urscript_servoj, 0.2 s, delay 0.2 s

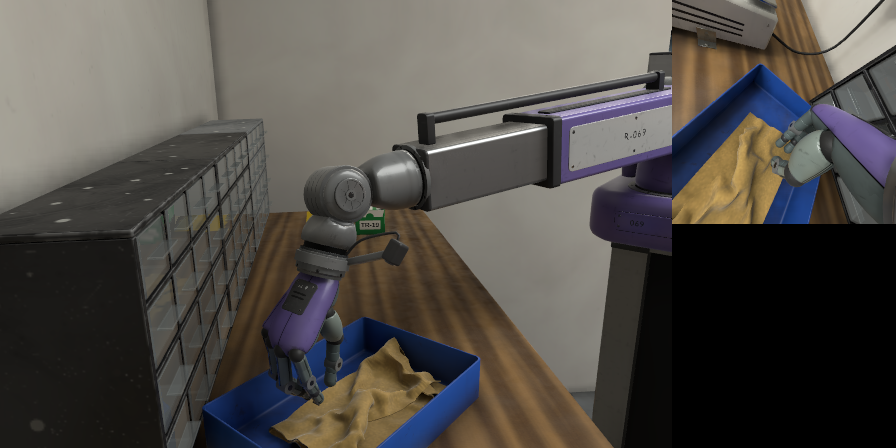R joints 22 85 172 10 -64 -25, 709 -231 64, -25 1 -97, 97 0 -25, 14, tips 15 34 121, 21 62 122, 4 63 122, -12 63 120, -28 64 108. Torso joints 704. Camera 1093 163 423, -70 -66 -28, -68 73 -3
servoj([0.3925, 1.4830, 0.172, 0.1734, -1.1216, -0.4385])
rq_move(217)
set_thumb([0.015, 0.034, 0.121])
set_index([0.021, 0.062, 0.122])
set_middle([0.004, 0.063, 0.122])
set_ring([-0.012, 0.063, 0.120])
set_little([-0.028, 0.064, 0.108])
set_torso([0.704])

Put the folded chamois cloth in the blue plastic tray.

servoj([0.3930, 1.4589, 0.171, 0.1759, -1.0885, -0.4451])
rq_move(255)
set_thumb([0.016, 0.041, 0.120])
set_index([0.021, 0.059, 0.122])
set_middle([0.004, 0.060, 0.122])
set_ring([-0.012, 0.062, 0.119])
